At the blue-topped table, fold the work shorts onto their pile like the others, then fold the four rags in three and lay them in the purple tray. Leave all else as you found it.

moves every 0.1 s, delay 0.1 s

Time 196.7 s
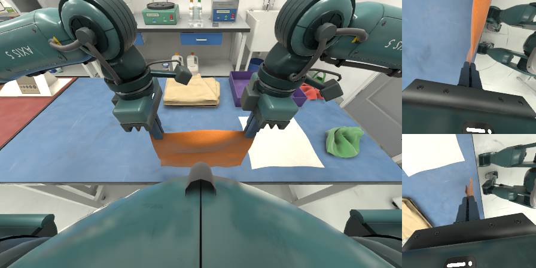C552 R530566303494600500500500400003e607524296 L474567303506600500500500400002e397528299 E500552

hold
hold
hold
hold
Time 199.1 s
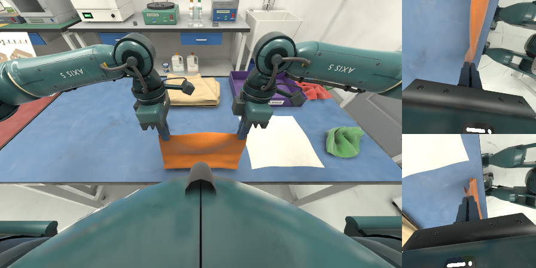C552 R530580312494599487500487401003e605532299 L474582312506599487500487401002e398537301 E500552

R500518516496500500500 L500518516495500500500
R501517516495500500500 L500517516496499500500
R501517517494500500500 L500517517495499500500
R500517517494500500500 L500516518494500500500
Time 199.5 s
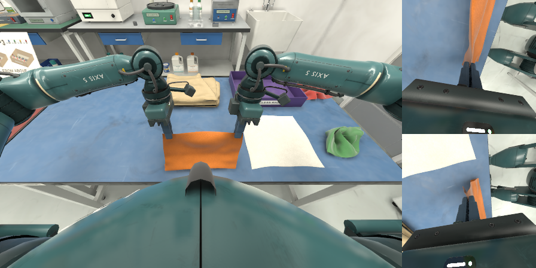C552 R530588319494598479501479402003e603537301 L474590319506598480501480402002e401541302 E500552

R500517517494500500500 L500516518493500500500
R500516517494500500500 L500516518494500500500
R500516517494500500500 L500516517494500500500
R500516517494500500500 L500516517494500500500
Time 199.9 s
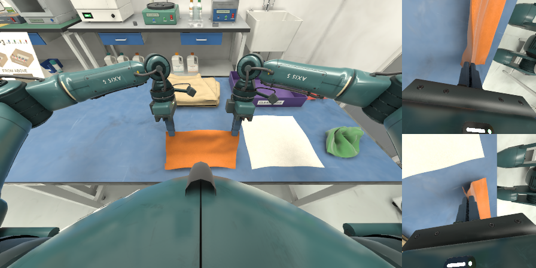C552 R530595327494595470501470405003e598541304 L474597327506595470501470405002e405545305 E500552

R500517518494500500500 L501516517494500500500
R500516518494500500500 L501517517493500500500
R500515518494500499500 L500515518493500500500
R500513518494500499500 L500513519494500500500
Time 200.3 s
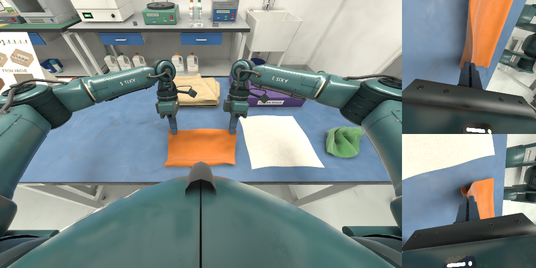C552 R530601334494592461501461408003e591545307 L474604334506592460501460408002e412549308 E500552

R501513518494500500500 L500512519494500500500
R501512519494500500500 L500513519494500500500
R500513519494500500500 L500513519494500500500
R499512518494500500500 L500513519494500500500
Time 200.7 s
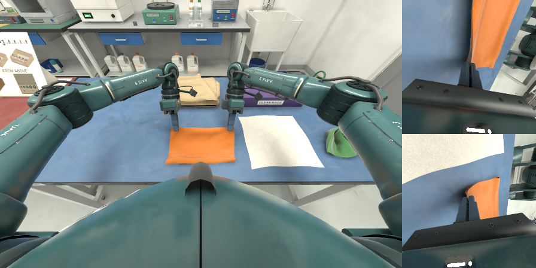C552 R530607342494587452501452412003e582549311 L474609342506587452501452413002e422552311 E500552

R500510516495500499500 L500510516495500500500
R501507514496500499500 L501508513496500500500
R500507512497500500500 L500507512497500500500
R500506511498500500500 L500506510497500501500
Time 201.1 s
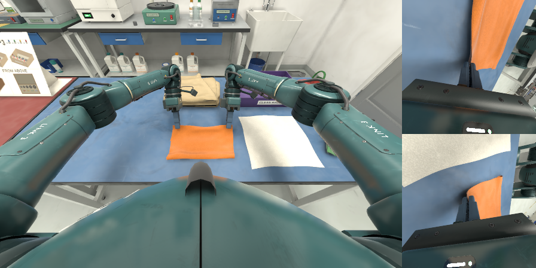C552 R530611349494583445500445416003e568551313 L474613349507583445500445416002e435553313 E500552

L500504506
R500501502
hold
hold
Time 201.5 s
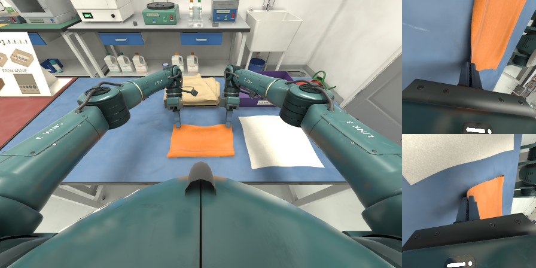C552 R530612351494583444500444417003e561552314 L474614351506582444501444417002e444554313 E500552

R500499501500500500507 L500499501500500500510
R500498502501500500515 L500498502501500500515
R500497502 L500497502
R500497502502500500504 L500497502502500500506
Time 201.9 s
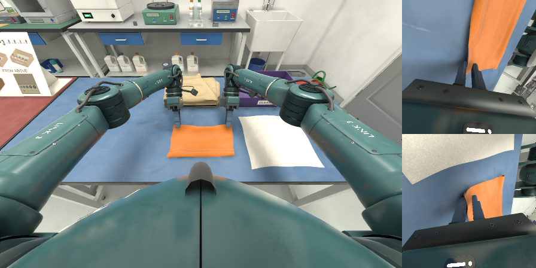C552 R530612351494583444500444417015e561552314 L474614351506583444501444417013e444553313 E500552

R500499504505500500500 L500498504505500499500
R500500507509500500500 L500499507509500500500
R500500509511500500500 L500500509511500500500
R500499510511500500500 L500500510511500500500
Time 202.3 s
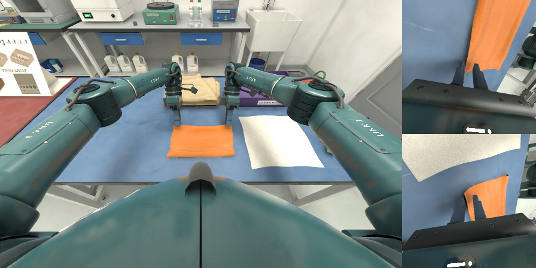C552 R530611354494588453500452412019e565551314 L474613353506588452501452412019e439552313 E500552

R500498510512500500500 L500499510512500500500
R500498510513500501503 L500497510513500500503
R500498510513500501500 L500496510514500499500
R500496510513500500504 L500496510513500499504
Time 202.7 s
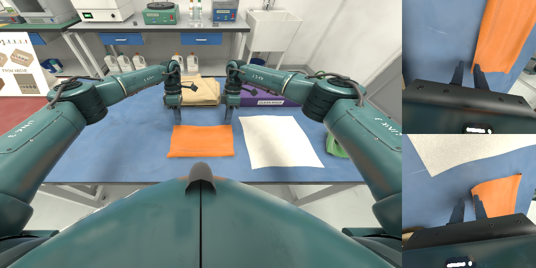C552 R530611358494595469500469405022e573548313 L474612358506595469500469405022e431550313 E500552

R499491505511500500500e517488497 L500492505511500500500
R500486500509500500504 L500486499509500500504
R500484497508500500500 L500483497508500500500
R500485495508500500509 L500484495508500500508
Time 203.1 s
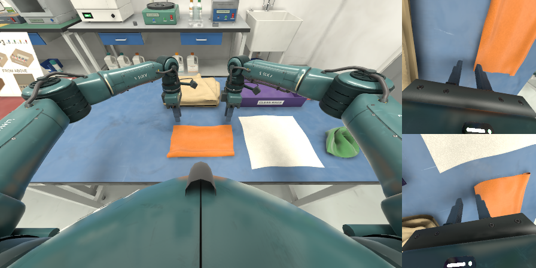C552 R530607360494598483500483401030e580544312 L474609359506598483500483401030e422547312 E500552

R500489489506500501500 L500489489507500500500
R500493483505500501509 L499494482505500500509
R500496480504500500500 L499496480504499500500
R500496479504500500509 L500496480504499500509e483495493
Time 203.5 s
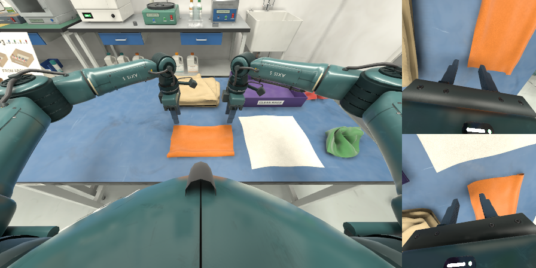C552 R530602354494600494500494400048e588541309 L474604354506600494500494400047e414545309 E500552

R500496479504500500500 L500496480504500500500e484494493
R500497479504500500504 L500497479504500500504
R500502480 L500502479
R500506480500500500504 L500506481500500500504
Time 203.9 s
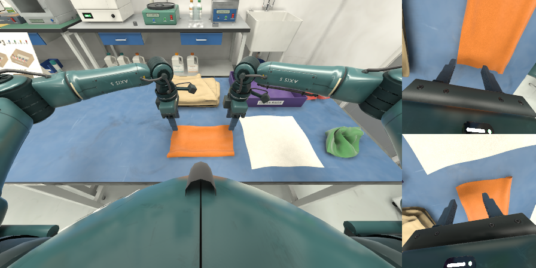C552 R530601345494600501500501400060e595539306 L474603345506600500501500400059e407543306 E500552

R500508480 L500508481
R500508480499500500504 L500508480500500500504
R500508480 L500508480
R500507482 L500507482
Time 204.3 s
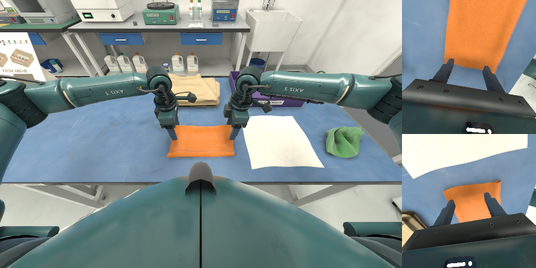C552 R530604337494600500500500400068e599540303 L474606337506600501501500400067e404544304 E500552

R500504489 L500505489
hold
hold
hold
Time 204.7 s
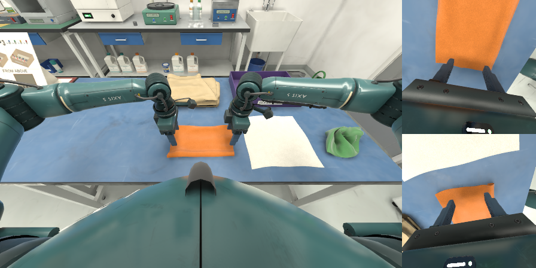C552 R530606333494600500500500400068e601541302 L474608333506600500501500400067e402546303 E500552

R498507499501499500497 L501506500500500500497
R496514499501499500494 L501513499501500500494
R495517500501500499500 L501517499501500501500
R495515501 L501516500
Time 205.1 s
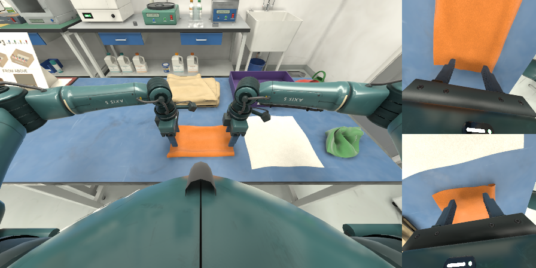C552 R529609333494600501501501400062e600543303 L474611332506600501501501400061e402547303 E500552

R497513500 L501513500
R499510500 L500510500
R500508500 L500508499
R500508500 L500508500
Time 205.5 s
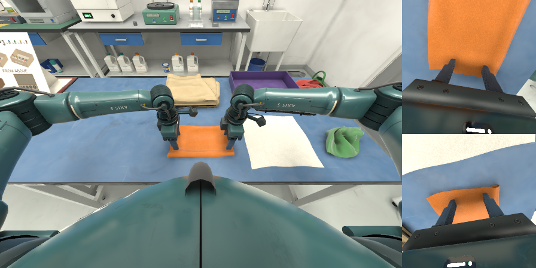C552 R528615333495600501500501400062e598545303 L474616332505600501501501400061e403549303 E500552

hold
L500503500
R501503500
hold
R501503500500500500497 L500503500500500500497
hold
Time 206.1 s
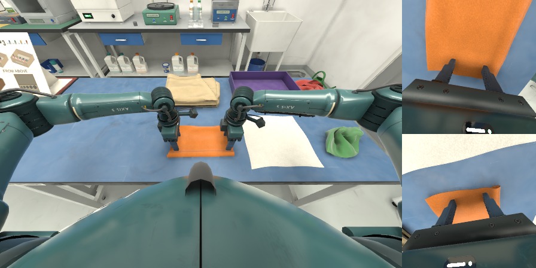C552 R528616333495600502500502400062e598546304 L474618333505600501501501400061e404550303 E500552

hold
hold
R501503499500500500497 L500503500500500500497
hold
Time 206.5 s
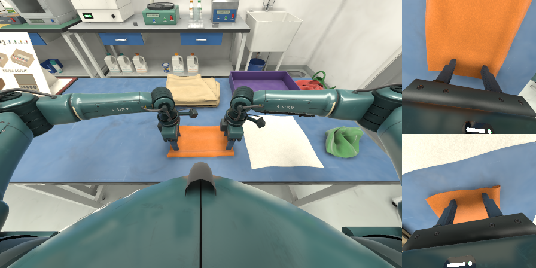C552 R528616333495600502500502400059e598546304 L474617332505600501501501400059e404550303 E500552

R500503500500500500497
R500503500499500500490
R501503500499500500497 L500503501500500500497
R501503499500500500506
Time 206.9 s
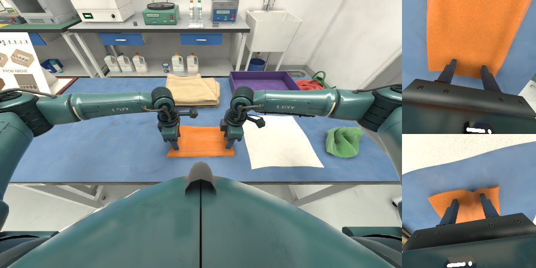C552 R528616333495600502500502400047e598546304 L474617332505600501501501400056e404550303 E500552

hold
hold
R501503500499500500497 L500503500500500500497
hold
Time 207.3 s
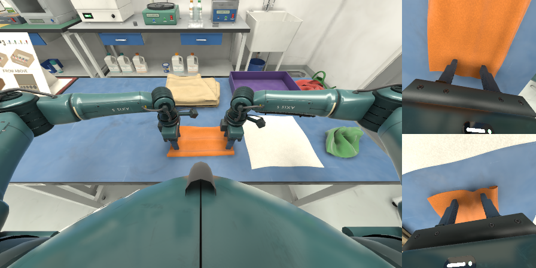C552 R528616333495600502500502400052e598546303 L474617333505600501501501400053e404550303 E500552

hold
hold
R500503499500500499497 L500503500500500499497
hold
